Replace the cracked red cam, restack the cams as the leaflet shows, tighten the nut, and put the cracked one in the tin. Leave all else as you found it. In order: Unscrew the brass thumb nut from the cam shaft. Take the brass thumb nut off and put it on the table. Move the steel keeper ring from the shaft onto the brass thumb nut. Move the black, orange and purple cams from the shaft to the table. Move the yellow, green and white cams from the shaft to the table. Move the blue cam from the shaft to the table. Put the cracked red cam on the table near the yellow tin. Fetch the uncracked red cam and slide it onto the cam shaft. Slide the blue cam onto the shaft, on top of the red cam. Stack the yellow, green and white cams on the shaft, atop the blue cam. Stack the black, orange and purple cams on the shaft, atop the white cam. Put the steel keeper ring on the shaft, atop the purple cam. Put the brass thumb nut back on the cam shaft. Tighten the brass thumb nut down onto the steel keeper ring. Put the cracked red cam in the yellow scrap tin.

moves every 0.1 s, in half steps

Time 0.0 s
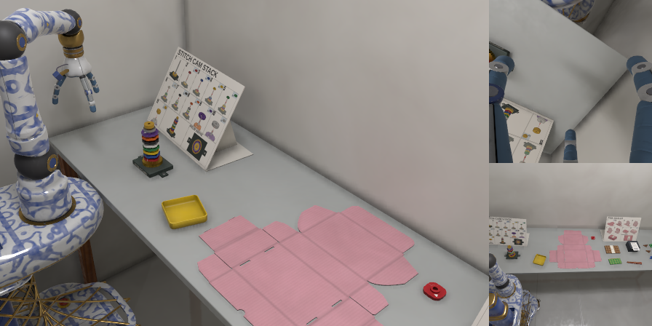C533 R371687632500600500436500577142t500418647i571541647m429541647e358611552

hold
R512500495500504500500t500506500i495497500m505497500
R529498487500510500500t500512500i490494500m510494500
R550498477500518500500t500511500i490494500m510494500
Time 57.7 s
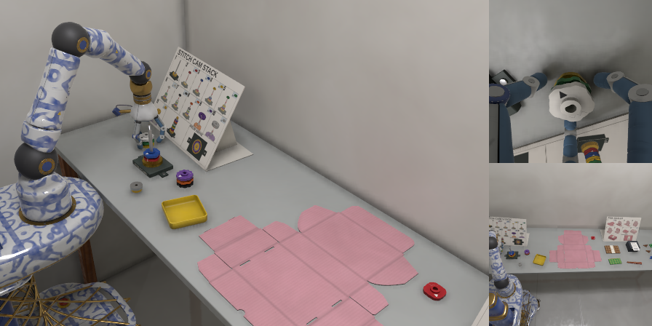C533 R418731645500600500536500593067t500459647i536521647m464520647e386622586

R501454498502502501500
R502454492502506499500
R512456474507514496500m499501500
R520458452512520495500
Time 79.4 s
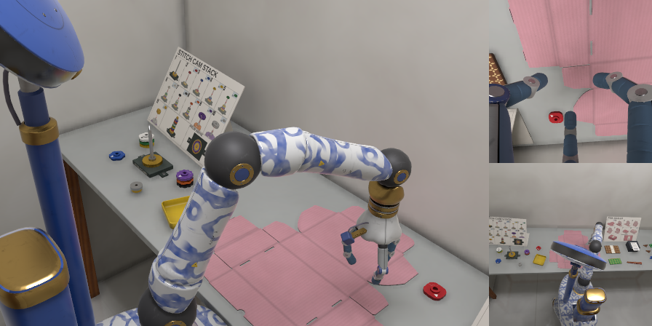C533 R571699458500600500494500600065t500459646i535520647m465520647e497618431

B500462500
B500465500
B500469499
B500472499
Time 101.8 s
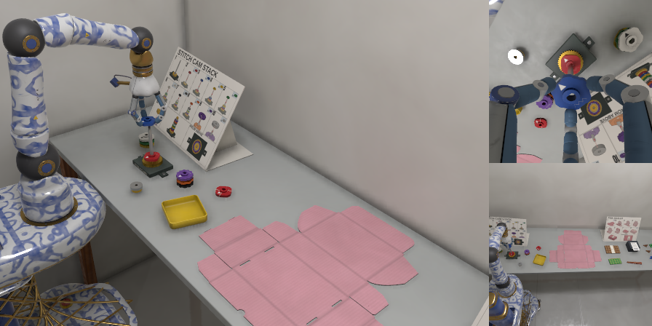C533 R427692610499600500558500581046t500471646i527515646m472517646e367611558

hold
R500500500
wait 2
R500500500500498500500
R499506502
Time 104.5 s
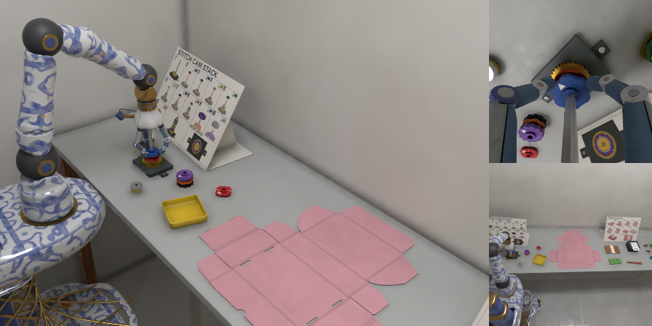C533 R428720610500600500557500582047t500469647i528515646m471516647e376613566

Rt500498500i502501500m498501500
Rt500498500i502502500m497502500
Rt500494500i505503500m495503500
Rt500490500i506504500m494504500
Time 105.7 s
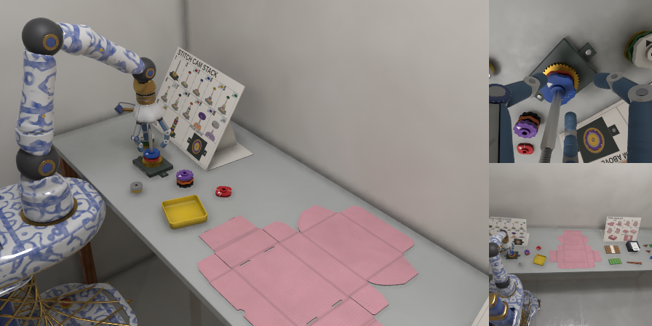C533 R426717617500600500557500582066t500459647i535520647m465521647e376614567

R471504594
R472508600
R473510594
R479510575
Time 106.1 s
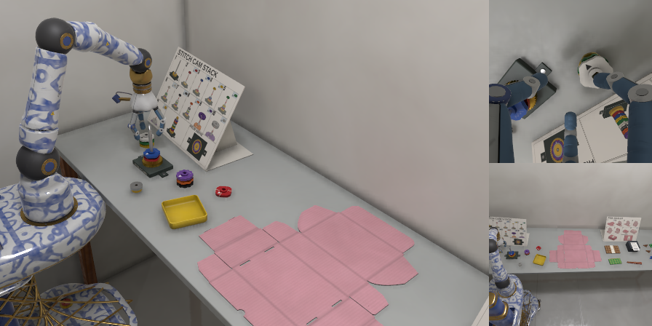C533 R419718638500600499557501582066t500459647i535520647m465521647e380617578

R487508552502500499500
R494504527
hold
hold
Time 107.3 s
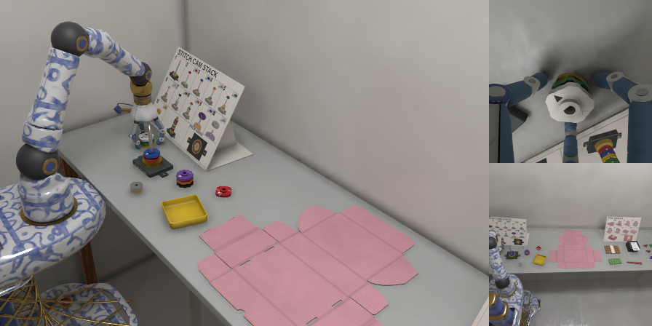C533 R418733645500600500557500582066t500459647i535520646m465521647e385622588

hold
Rm500499500
hold
Rt500503500i498499500m502498500
Rt500506500i496498500m504497500
hold
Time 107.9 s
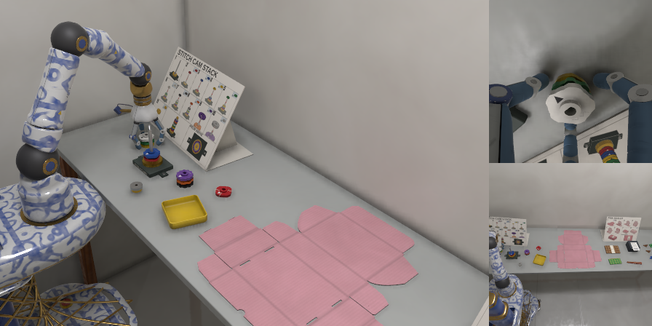C533 R418733645500600500557499582062t500462647i534520646m466520647e385622588

Rt500506500m504497500
Rt500506500i496498500m504498500
Rt500506500i496497500m504498500
Rt500506500m504498500
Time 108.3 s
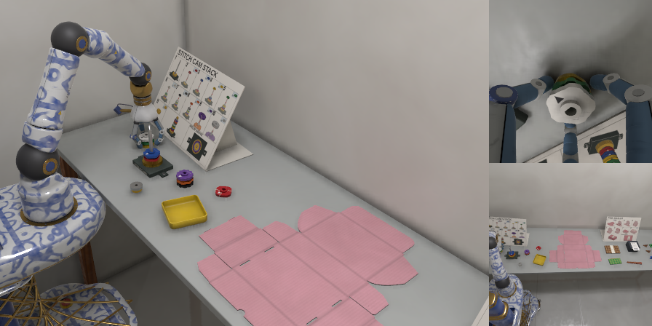C533 R418733645500600500557500582052t500468647i531518646m470517647e385622588

Rt500506500i496497500m504498500
Rt500506499i496498500m504497500
Rt500504499i496498500m504497500
Ri498499500m502499500
Rt500506498i494497498m507497498
Rt500509497i491495497m510495497
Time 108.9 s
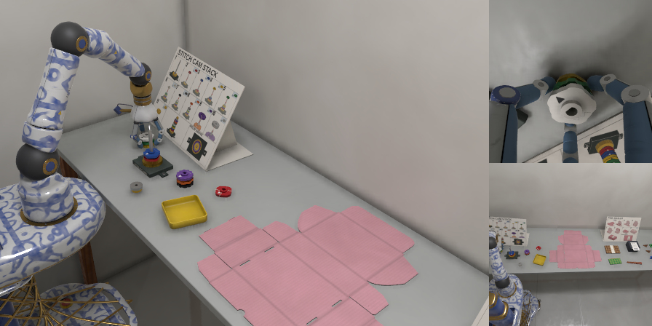C533 R418733645500600500557500582047t500470647i528516647m472516647e385622588

hold
R499500502
R500490500m509495497
R501474498
R502454494
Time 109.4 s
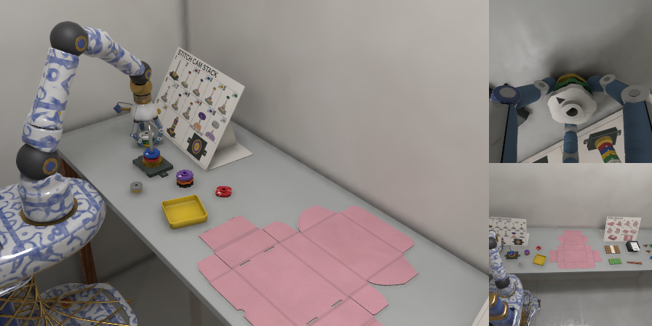C533 R418730645500600500557500582045t500472647i528516646m473516647e384622586

R503442488
R508428477
R511418470499502502500
R513416462
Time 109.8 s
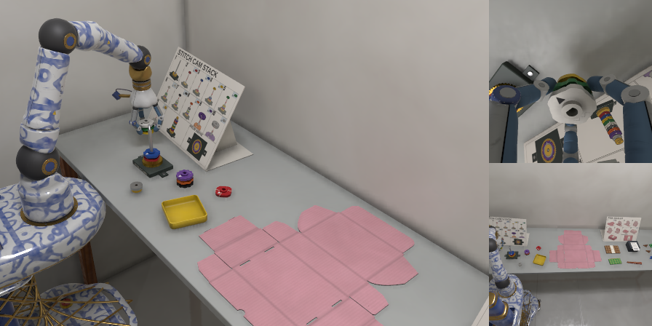C533 R419717641500600501557499582045t500472647i528516646m473516647e380617578

R515420454
R515424448
R517430440498502499500
R519442435
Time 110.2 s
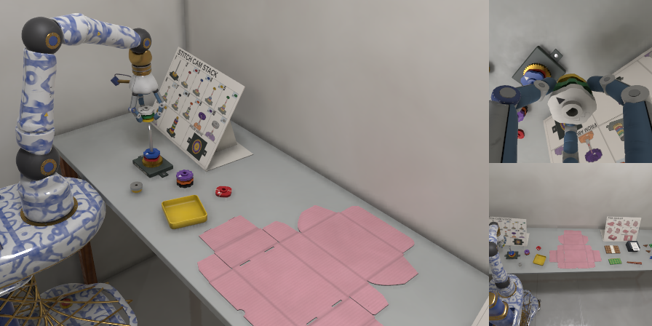C533 R422700631500600501558499582045t500472647i528516646m473516647e374613567

R517456432
R517472434
R514486437
R510498449
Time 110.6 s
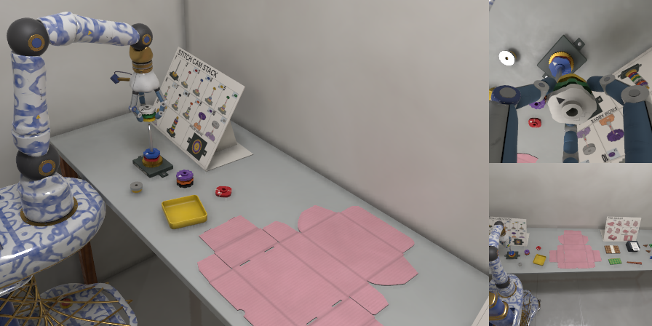C533 R427691614500600501558499581045t500472647i528516646m473516647e368612560

R508506463
R505506483
hold
R500500500
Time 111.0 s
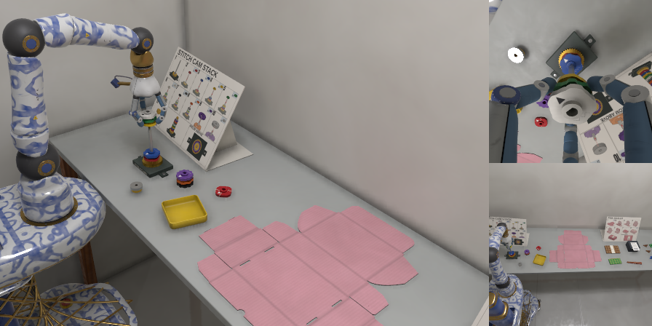C533 R428692610500600500558500581045t500472647i528516646m473516647e367611558

hold
R500500500500502500500
hold
R501502498500502500500
R501512498
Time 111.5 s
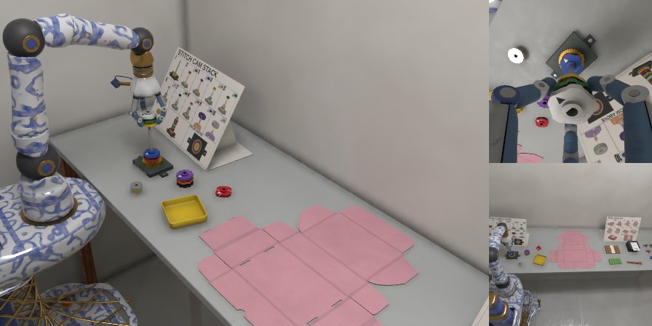C533 R428693609500600500559500581045t500472647i528516646m473516647e367611558

R500520500
R500524500
R500524500
R500524500
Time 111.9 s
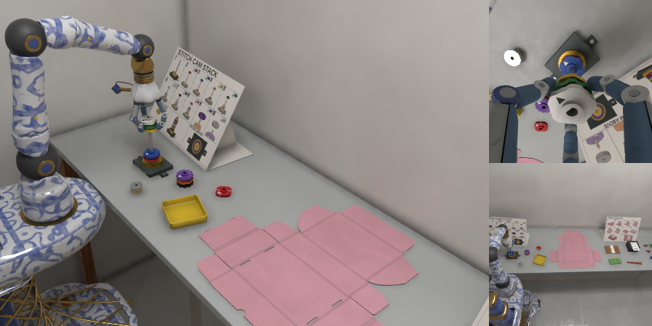C533 R428697609500600500559500580045t500472647i528516646m473516647e368612559

R500526500
R500530500
R500534500
R500548500
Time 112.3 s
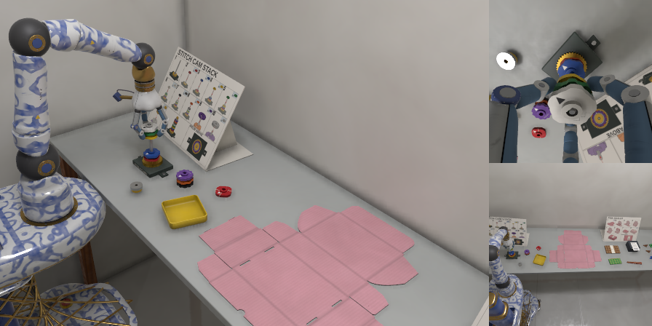C533 R428704610500600500559500580045t500472647i527516646m473516647e370612561

R500560500
R500556500
R500544500
R500524500
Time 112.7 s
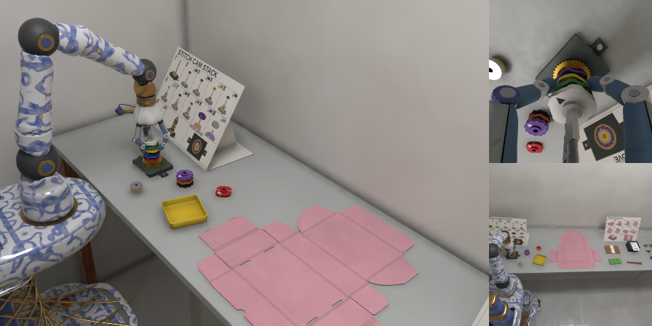C533 R428717610500600500559500580045t500472647i528516646m473516647e374613564

hold
hold
hold
Rt500505499i493496498m507495498
R501500502t500502499i498499499m502498499
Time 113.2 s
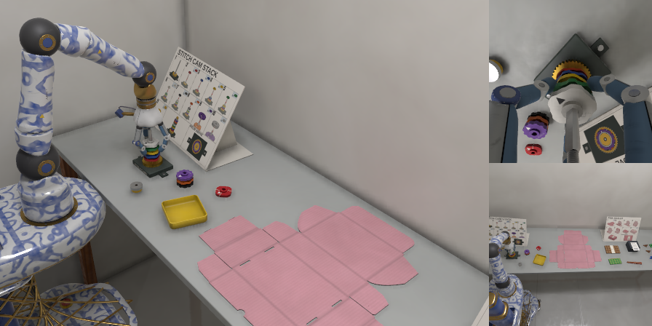C533 R428718610500600500560500580045t500472647i528516646m473516646e375613565

Rt500499500i501500500m499500500
R501500502t500499500i501501500m499501500
Rt500499500i502501500m499502500
Rt500499500i502502500m498502500
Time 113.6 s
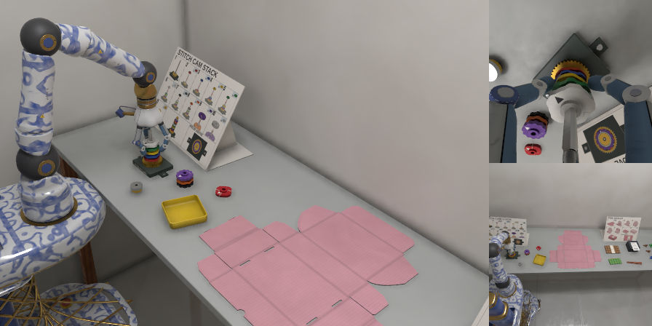C533 R428718610500600500560500580050t500468647i529517646m471517647e375613565

Rt500494499i505503500m495503500
Rt500488499i508505500m493504500
Rt500490499i505503500m495503500
Rt500495500
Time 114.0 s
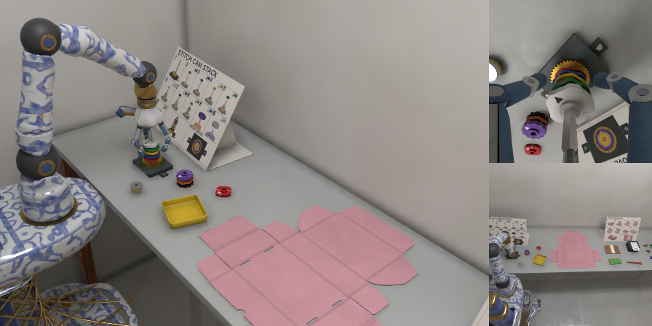C533 R428718610500600500559500580066t500458646i535521646m465521647e375613565

R500494500
R500476500m499500500
R500462500m501499500
R500460500t500504499i495497499m505496499
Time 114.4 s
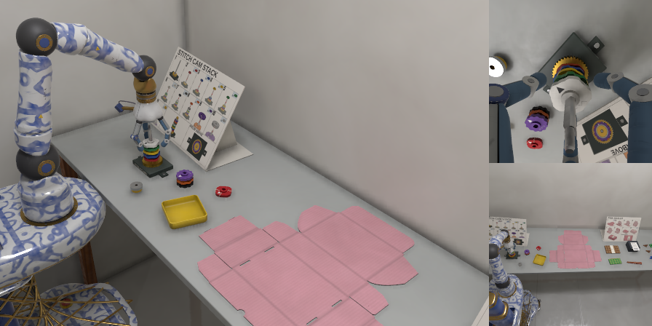C533 R428713610500600500559500580066t500458646i535521646m465521647e373613563

R507464498t500501500i499500500m501499500
R521470491m499500500
R539480480i502501501
R560494465
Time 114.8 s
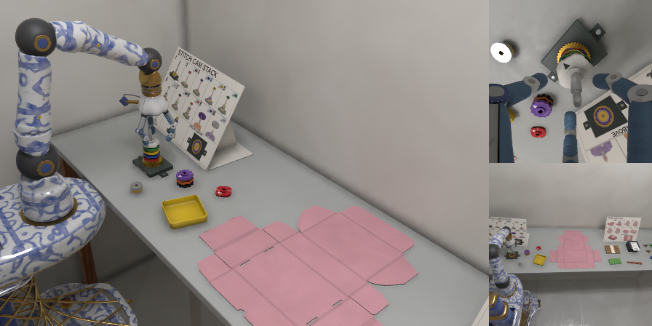C533 R435707607500600500559500580064t500459646i535520646m465520646e373612562

R571510454
R572524444
R565532439
R558540442
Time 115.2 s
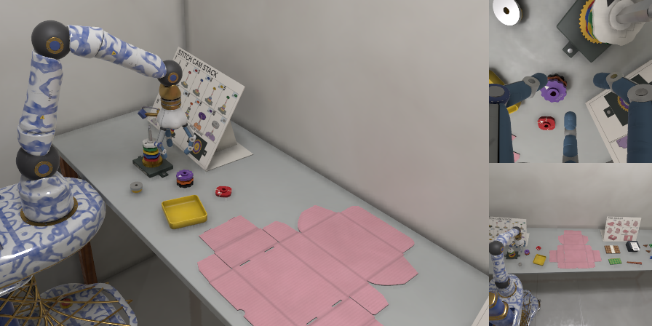C533 R450712595500600500559500580065t500459646i535520647m465520646e382614565

R548542447
R535534458
R520524473
R508512488
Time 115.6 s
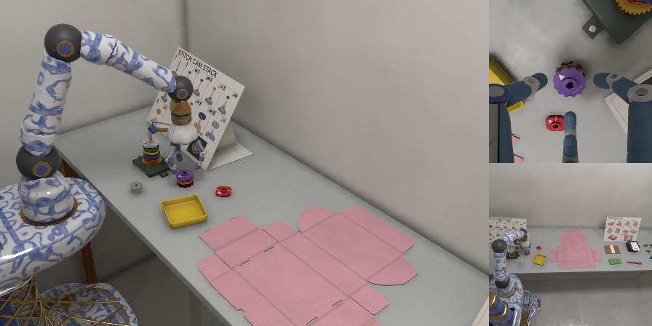C533 R457719587500600500559500580065t500459646i535520647m465520646e389617566

hold
R500498500
hold
hold
R500520500
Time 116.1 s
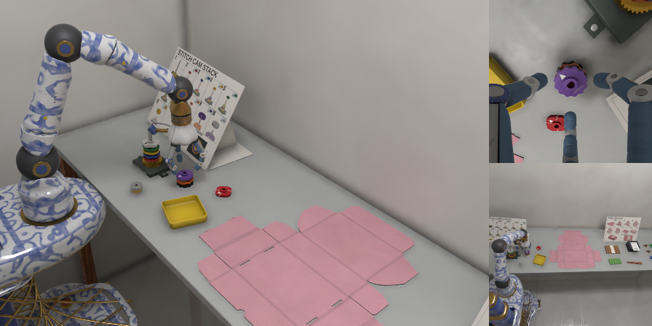C533 R457719586500600500560500580065t500459646i535520647m465520646e389617566

R502540501
R501550502
R498552499
R498542499
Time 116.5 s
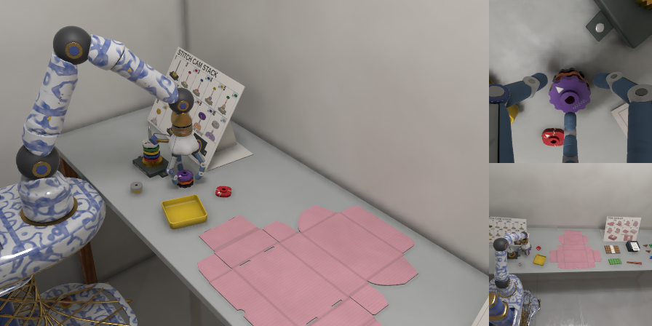C533 R457728587500600500559500580065t500459646i535520647m465520646e394619568

R500528500
R500512500
hold
hold
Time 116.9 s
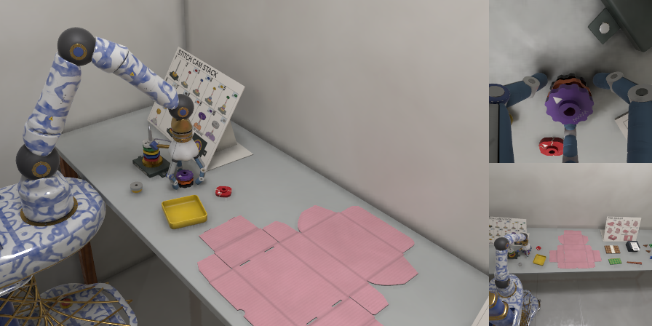C533 R457733587500600500559500580065t500459646i535520646m465520646e395620569

Rt500505500i496498500m504498500
hold
Rm504498500
Rt500505500i496498500m504498500
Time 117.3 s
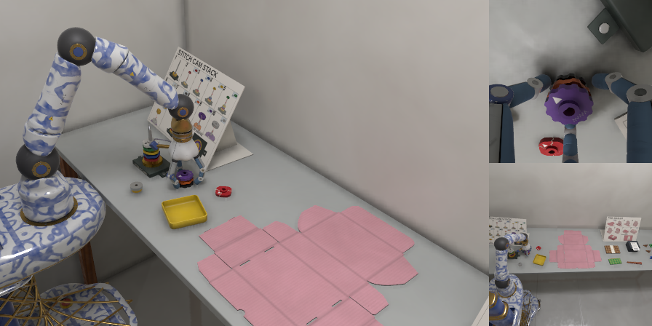C533 R457733587500600500559499580058t500464646i534519646m468518646e395620569

Rt500505500i496498500m504498500
Ri496498500m504498500
Rt500505500i496498500m504498500
Rt500505500i496498500m504498500
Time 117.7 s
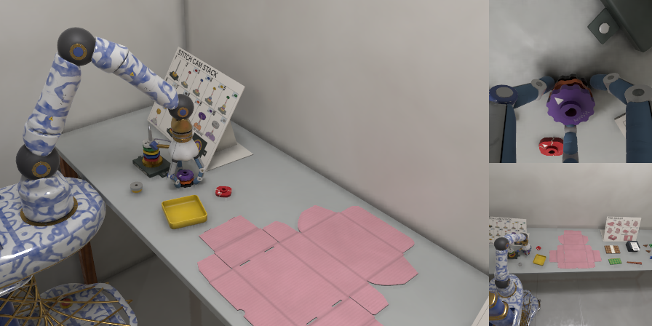C533 R457733587500600500559499580051t500469647i531518646m471517646e395620569

Rt500499500i496498500m501500500
Rt500498500i496498500m499500500
Rt500498500i496498500
Ri496498500
hold
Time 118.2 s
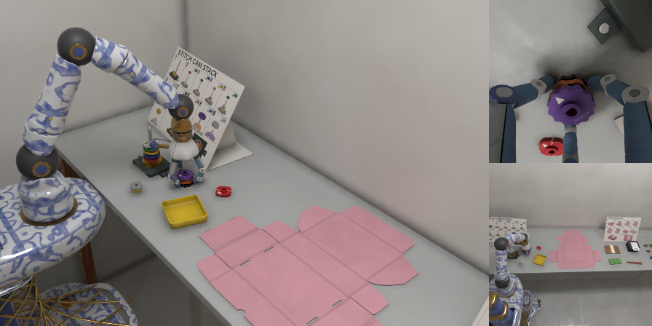C533 R457733587500600500559500580049t500468647i528516646m471517646e395620569

Ri496497500
Rt500503499i497498499m503499499
Rt500506498i493496498m507496498
Rt500508498i491495497m510495497
hold
R501502498i491495497
hold
R501494498
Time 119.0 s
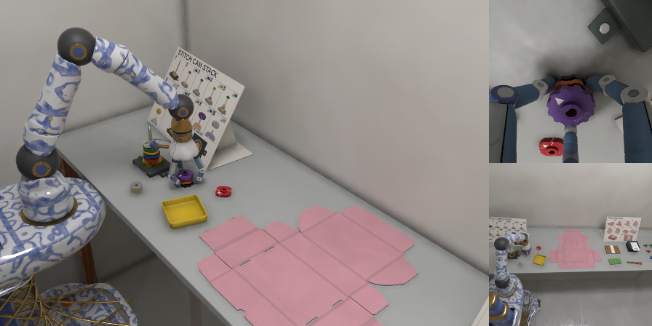C533 R457733587500600500560500580046t500470646i526516646m472516646e395620569

R501482498
R499466502
R494452507
R488438511
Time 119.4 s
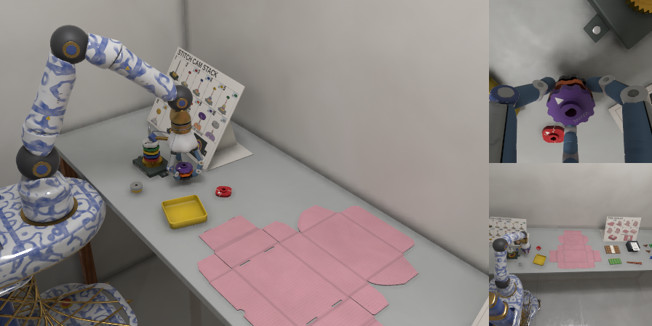C533 R456724588501600500560500580046t500470646i526515646m472516646e392618567

R482422518500502500500
R475414522
R470416527
R464420533
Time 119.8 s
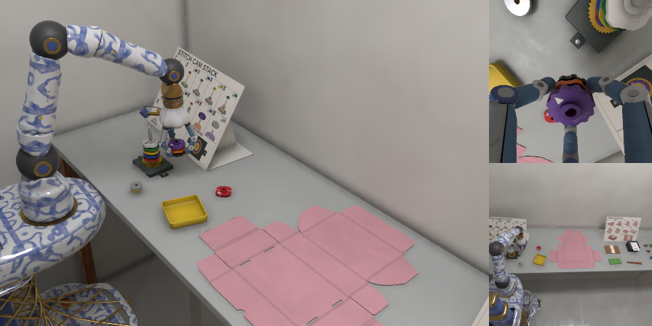C533 R450706593501600500560499580046t500470646i526515646m472516646e381614563

R456426537499502502500
R449434540
R444448542
R442466544
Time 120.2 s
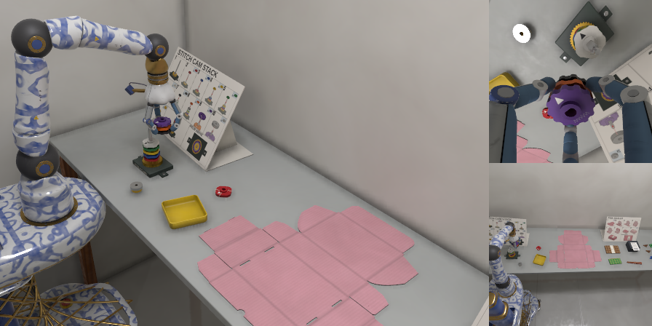C533 R440694601501600500561500579045t500470646i526515646m472516646e372612560

R442482544
R450494538
R461504528
R477506516
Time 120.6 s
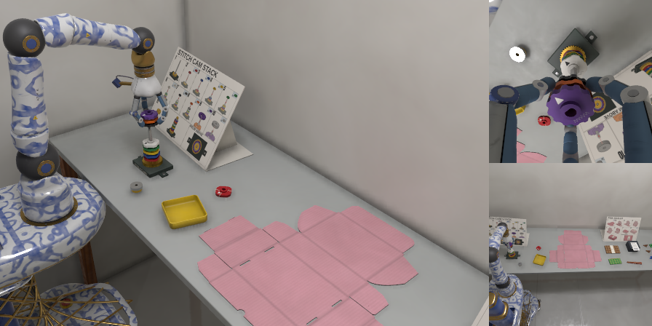C533 R428692609501600500561500579045t500470646i526515646m472516646e367611558

R490502507
hold
hold
hold
R502500501500498500500
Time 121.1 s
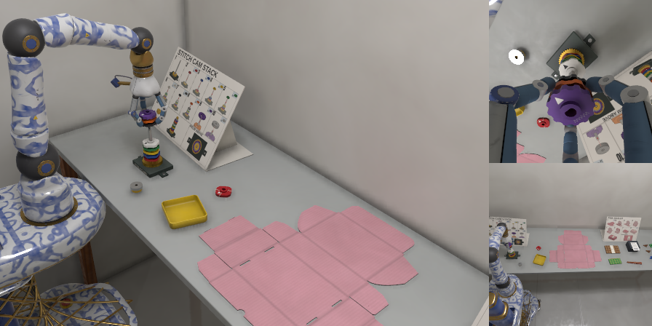C533 R428692610500600500561500580045t500470646i526515646m472516646e367611558

R501504502500496500500
R499512502
R499518502500498500500
R500522500
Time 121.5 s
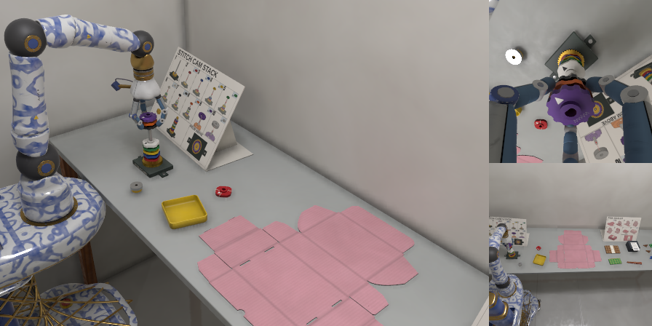C533 R428695610500600500559500581045t500470646i526515646m472516646e368612559

R500524500
R500524500
R500522500
R500524500
